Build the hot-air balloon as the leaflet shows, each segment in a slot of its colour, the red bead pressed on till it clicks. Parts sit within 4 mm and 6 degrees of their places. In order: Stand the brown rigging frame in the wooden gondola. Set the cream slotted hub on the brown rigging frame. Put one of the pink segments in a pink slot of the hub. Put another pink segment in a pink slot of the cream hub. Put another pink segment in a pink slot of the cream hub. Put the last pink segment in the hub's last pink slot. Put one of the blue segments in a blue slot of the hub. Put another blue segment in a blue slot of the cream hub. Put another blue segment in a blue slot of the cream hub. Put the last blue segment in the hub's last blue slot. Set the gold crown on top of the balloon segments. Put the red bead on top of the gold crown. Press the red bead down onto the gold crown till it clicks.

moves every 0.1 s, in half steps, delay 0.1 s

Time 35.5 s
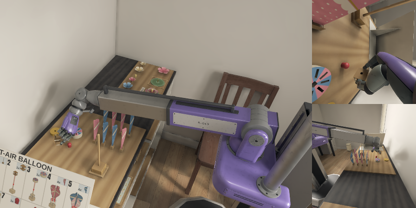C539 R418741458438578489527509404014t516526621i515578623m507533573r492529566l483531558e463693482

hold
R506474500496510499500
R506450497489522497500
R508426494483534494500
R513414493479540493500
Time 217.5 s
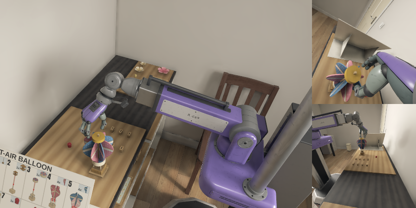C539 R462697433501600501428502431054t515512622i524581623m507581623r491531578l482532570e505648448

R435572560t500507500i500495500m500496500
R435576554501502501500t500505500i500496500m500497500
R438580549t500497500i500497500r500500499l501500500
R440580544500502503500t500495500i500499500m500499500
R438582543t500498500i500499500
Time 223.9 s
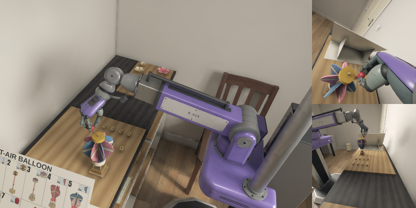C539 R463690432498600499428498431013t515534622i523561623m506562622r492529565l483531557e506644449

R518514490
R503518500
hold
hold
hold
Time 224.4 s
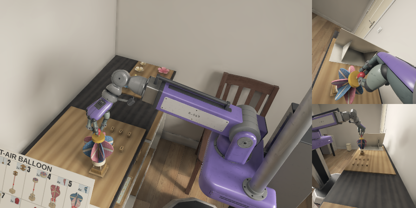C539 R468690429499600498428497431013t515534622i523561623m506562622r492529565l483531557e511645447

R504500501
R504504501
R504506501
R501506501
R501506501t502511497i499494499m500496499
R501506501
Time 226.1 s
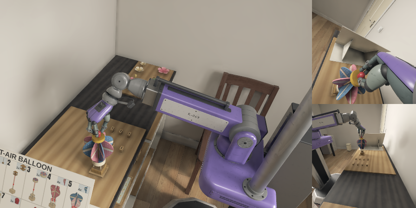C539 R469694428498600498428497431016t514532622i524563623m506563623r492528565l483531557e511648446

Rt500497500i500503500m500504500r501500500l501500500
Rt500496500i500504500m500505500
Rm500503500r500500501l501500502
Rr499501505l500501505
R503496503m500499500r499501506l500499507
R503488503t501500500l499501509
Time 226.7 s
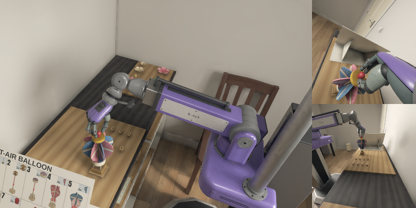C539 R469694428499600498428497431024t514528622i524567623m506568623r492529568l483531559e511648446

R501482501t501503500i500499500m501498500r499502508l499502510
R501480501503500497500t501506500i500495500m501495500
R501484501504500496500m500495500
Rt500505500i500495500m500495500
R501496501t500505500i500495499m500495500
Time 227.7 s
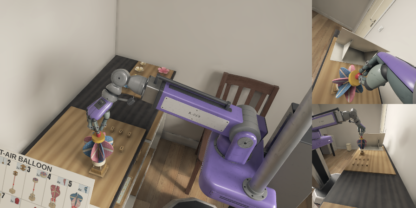C539 R469690429500600500428500431002t516539621i523557622m506557622r491531577l482532569e511644446

Rt500499502i500502501m500499501r500500501l500501502
Rt500502501i500499500m500496501
Rt500502501i500496499l500500501
Rt500504500i500496499m500498500
Rm500498499
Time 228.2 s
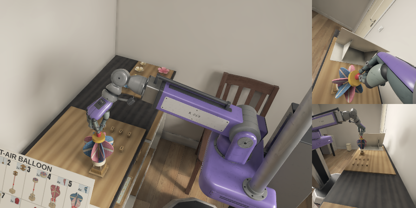C539 R469690429500600500428500431000t515542622i524554621m506553623r491531578l481532570e511644446

R501500501t502518491i498492497m499489494r500500497l501500499
Rt505533479i496484493m498480489r500499496l502499496
Rt506537474i495481491m497478487r500499496
Rt505529482i496486494m498484491r500499496l502500496
Rt502517492i496492497m499494497r500499496l502500496
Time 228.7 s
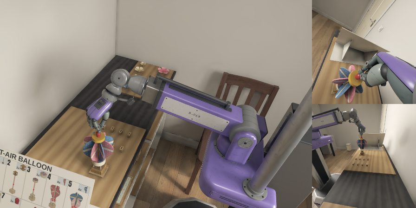C539 R469690429500600500428500431000t516549619i525552620m505545620r491530575l483531566e511644446

Rt501509496i497494498m500499499r500499496l501499496
Rt500506497i497495498m501501500l501499498
Rt501501499i499498499m502505501r500500501l500500502
Rt500493501i500502500m501509502r500501503
Rt499490502i500503501m501511503l499502508
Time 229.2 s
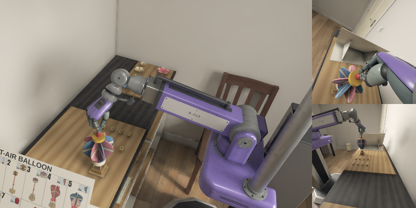C539 R469690429500600500428500431000t516547620i524554621m506547620r492529573l483531563e511644446

Ri500503501m500510503r500501503
Rm500506502r500501503
Ri499501500
hold
hold
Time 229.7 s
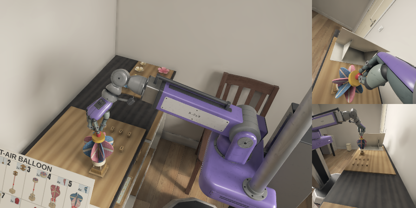C539 R469690429500600500428500431004t515538622i524557622m506557623r492531578l482532570e511644446

hold
R501506501
R501512499
R501516499
R503516500t500503499i500505501
R501518501t501509497i500503501m500496499r500499497l500500499
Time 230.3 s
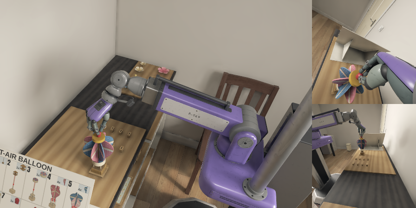C539 R469692429500600500428500431004t515538622i523557622m506557623r492531578l482532570e511645446

R501522501m500496498r500499496l501500498
R501522501
Rr500499497l501500498
hold
Rr500500498
Rt501505499m500496499
R500510500t500502500i500499500m500499500r500501500
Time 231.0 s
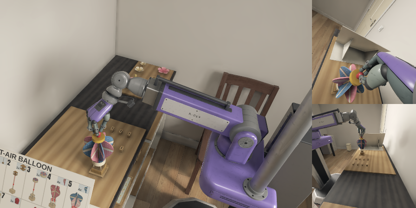C539 R469692429499600500428500431006t515540621i524562623m506559623r492530575l483532566e511646446

R500500500t500499500i500501500m500501500r500500501
R501490501
R501484501t500499500i500502500m500502500
R501486501i500501500m500501500
Rt500497500i500499500r500500501l500500502
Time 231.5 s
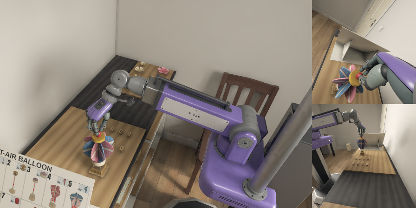C539 R469691429500600500428500431008t515539621i524563623m506560623r492531576l483532566e511645446

Rt500496501
Rr500501502l499501502
R504494501t501496501i500501500m501502500l500501502
R507476501t501493500i500505500m501506500l500500503
R510454501t500490500i500508500m500509500l500500502
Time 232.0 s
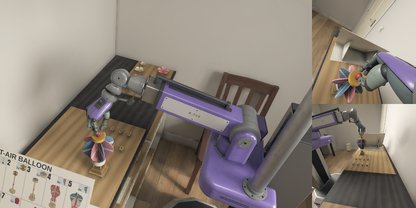C539 R469690429500600500428500431012t515535622i524562623m506561623r492531578l482532569e511644446

R518434501t500489500i500510500m500511500
R527422501t500491500i500509500m500509500
R530418501t500494500i500506500
R527422501
R521442501
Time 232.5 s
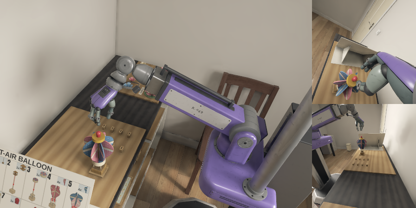C539 R474673429500600501428500431038t515522622i524574623m506575623r492532578l482532570e515630446

R513466501
R506484503
hold
R501498501
hold
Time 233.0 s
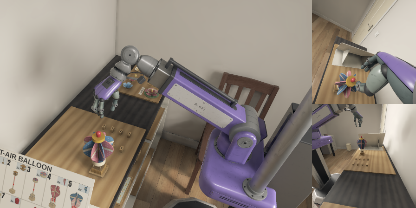C539 R476664429500600500428500431040t515520622i524575623m506575623r492532578l482532570e517623446

hold
hold
hold
hold
hold
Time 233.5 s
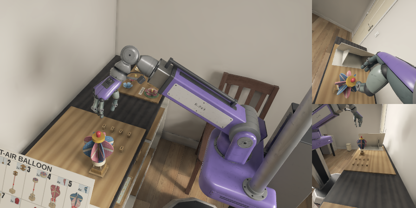C539 R476664429500600500428500431040t515520622i524575623m506575623r492532578l482532570e517623446

hold
hold
hold
hold
hold
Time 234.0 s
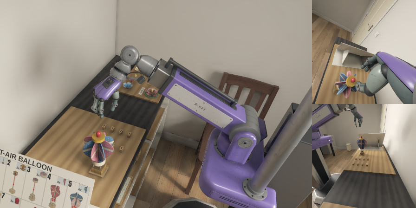C539 R476664429500600500428500431040t515520622i524575623m506575623r492532578l482532570e517623446

done
